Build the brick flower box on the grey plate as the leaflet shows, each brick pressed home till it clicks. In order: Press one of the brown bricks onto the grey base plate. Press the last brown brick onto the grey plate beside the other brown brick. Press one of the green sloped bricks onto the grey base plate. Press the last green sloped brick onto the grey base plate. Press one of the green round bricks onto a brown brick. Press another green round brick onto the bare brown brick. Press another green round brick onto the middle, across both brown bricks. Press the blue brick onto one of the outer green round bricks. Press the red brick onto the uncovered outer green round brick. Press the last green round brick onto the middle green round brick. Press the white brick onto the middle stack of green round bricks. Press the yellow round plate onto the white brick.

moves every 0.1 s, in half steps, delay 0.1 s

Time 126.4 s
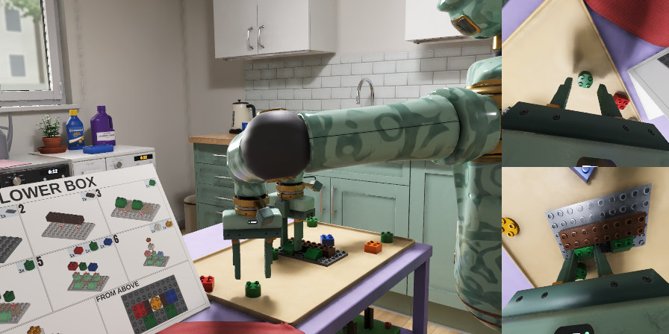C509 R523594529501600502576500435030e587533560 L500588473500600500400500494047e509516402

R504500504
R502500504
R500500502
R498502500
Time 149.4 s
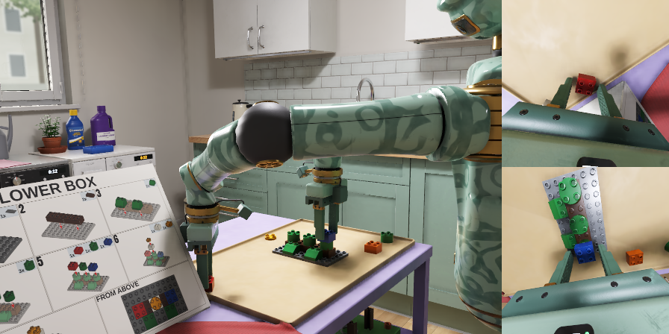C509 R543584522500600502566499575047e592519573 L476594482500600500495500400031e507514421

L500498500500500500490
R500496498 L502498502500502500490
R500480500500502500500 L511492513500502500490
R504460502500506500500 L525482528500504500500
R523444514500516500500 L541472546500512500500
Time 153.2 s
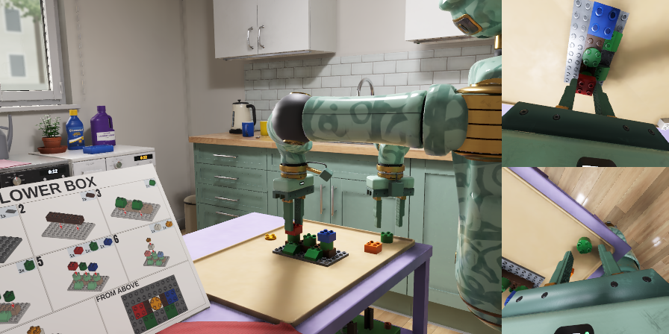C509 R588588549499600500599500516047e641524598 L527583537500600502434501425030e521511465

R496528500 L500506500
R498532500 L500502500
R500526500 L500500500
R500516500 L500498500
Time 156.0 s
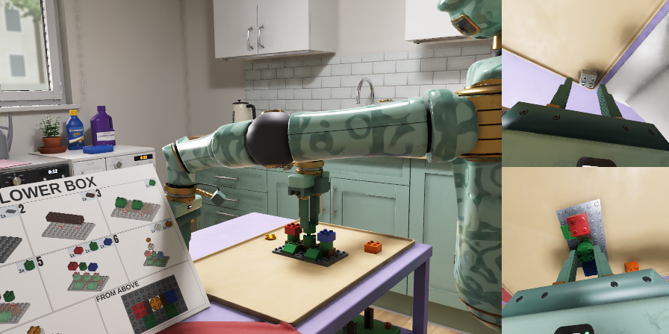C509 R534581530500600500566500575030e592518572 L458587499489599504460500409047e510518442

hold
hold
hold
hold
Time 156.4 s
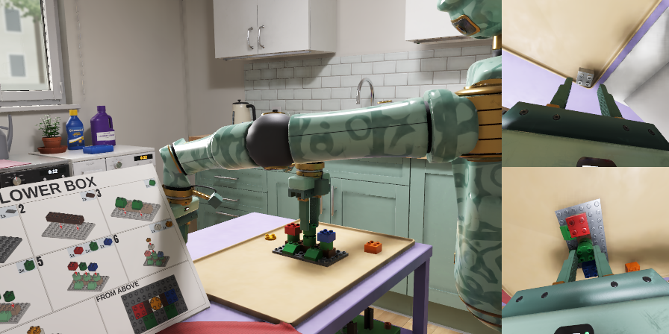C509 R534582530500600500566500575030e592518572 L457587499489599504460500408047e510518442

hold
hold
L502500502
hold
hold
L502498500
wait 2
R502502498502500498500
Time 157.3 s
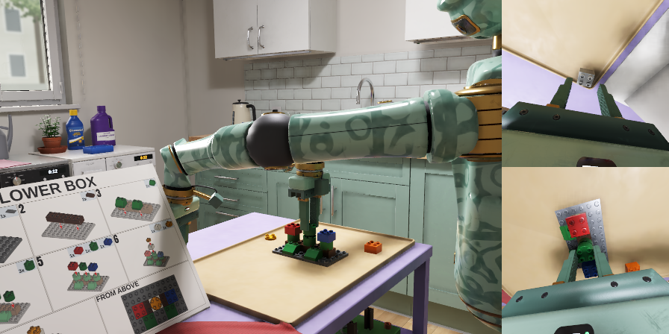C509 R534582530500600500566500575030e592518572 L457587499489599504460500408047e510518442

R502506498
R502508498
R502510500
R502514500
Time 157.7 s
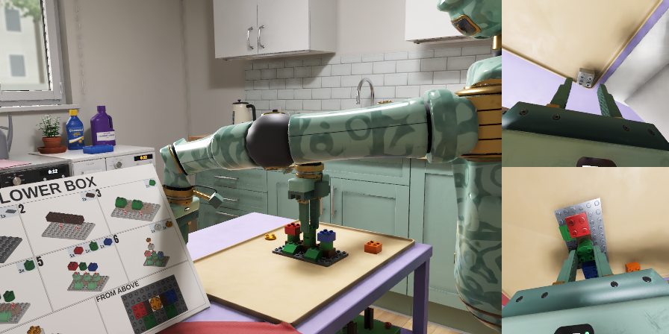C509 R534583529501600501566499575030e591518571 L457587499489599504460500408047e510518442

R502520500
R500524500500500498500
R502524500
hold
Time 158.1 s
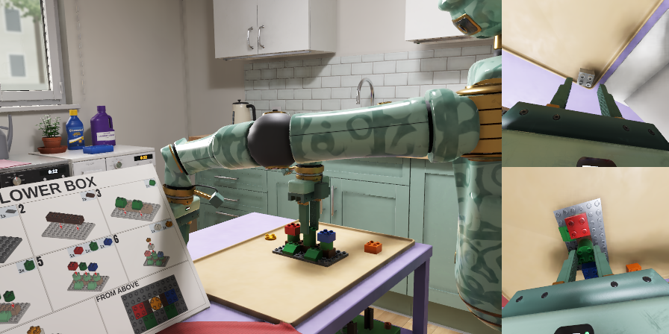C509 R534584529501600501566499575030e591519571 L458587499489599505460500408047e510518442

R502522500
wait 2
R502512500 L498512500500500500495
R502504500 L498524502
R502502500 L498530502
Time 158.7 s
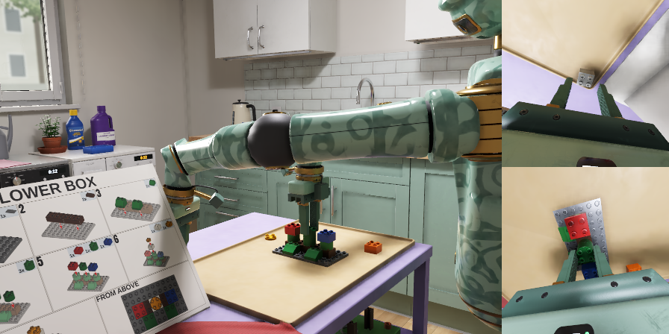C509 R534584529501600501566498575030e591519571 L458589499489599505460500408042e510520443

R502498500 L500524502
L500518500
L500512498
L500506498
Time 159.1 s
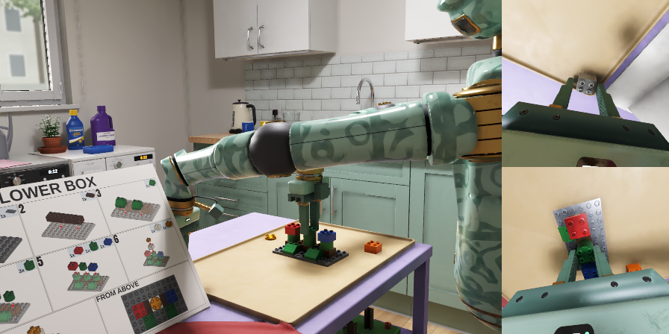C509 R534584529501600501566498575030e591519571 L457594499489599505460500408042e511523444

R500498500500500500518 L502502498500500500460
L502500500500500500460
L502500500500500500469
hold
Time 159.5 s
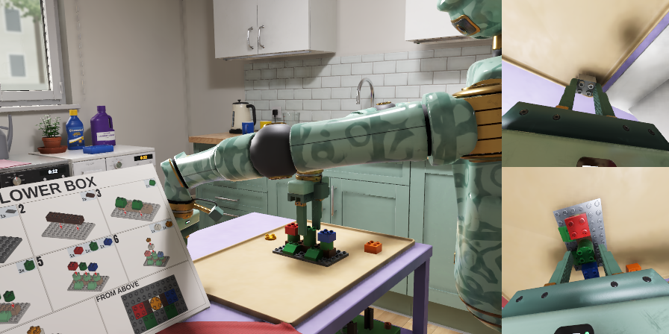C509 R534584530502600501566498575048e591519571 L457594499489599505460500408030e511523444

R502498500 L502498502500502500500
R502482500 L509486509500504500500
R506462501 L518472520500510500500
R523444512 L536456535500526500500e495466492
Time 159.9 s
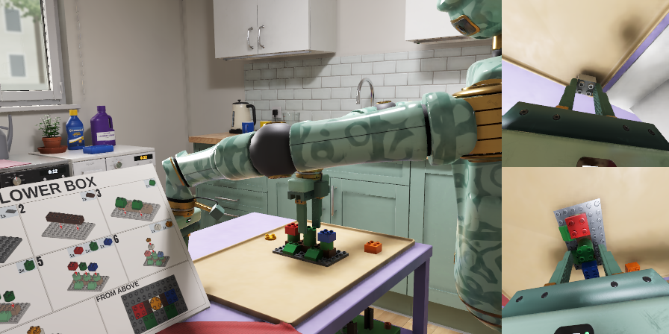C509 R535580530501600501566499575048e591516572 L459592501489599505457500410030e511521444

R545436524500500502500 L555446545502542500500
R570444541 L579448550500558500500
R592460553 L601456550500568498500
R600474558 L617470545500576498500
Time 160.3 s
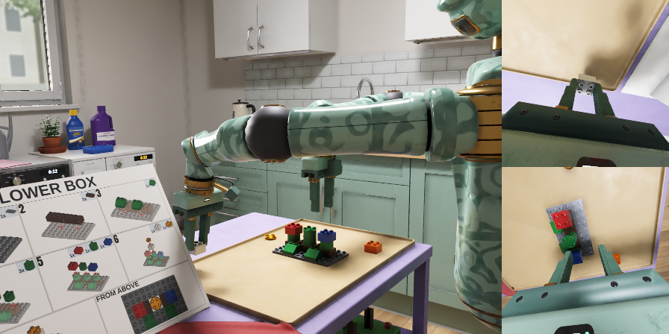C509 R548569537500600501566500575048e603510583 L474582511491599509426499433030e509514441

R598480555 L623478542500580498500
R583486546500500500500 L624482538500580498500
R566492538 L624482538500580498500
R545502526 L624484538500580498500
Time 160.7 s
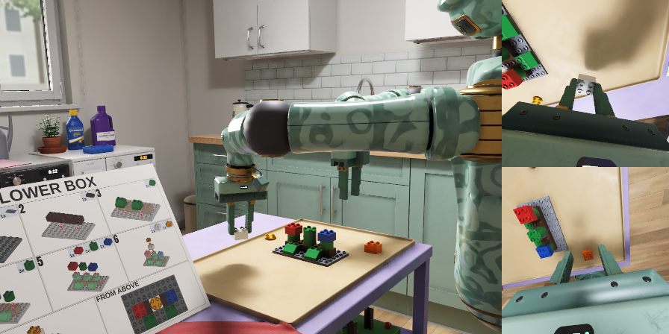C509 R565566547499600500566500575048e620508593 L500578519497599512401499483030e509513440

R525508514 L622484536498580498500e509494533
R513508505 L618486536498580498500
L610486533500578498500
R502500500 L593490527500568498500
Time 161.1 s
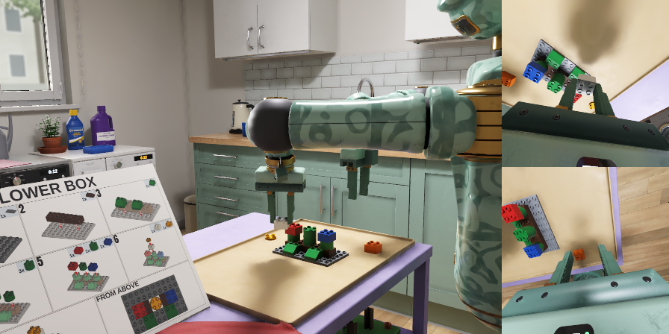C509 R568568549500600500566500575048e623509595 L524575526505599511408500540030e511513448

L574494521500554500500
L552502513500536500500
L531506507500522498500
L512510503
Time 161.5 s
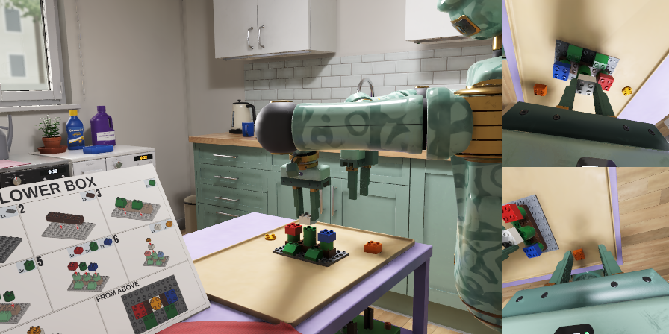C509 R568568549500600500566500575048e623509595 L536575529508599509424500565030e514514453

L504510502
L500506500
hold
hold
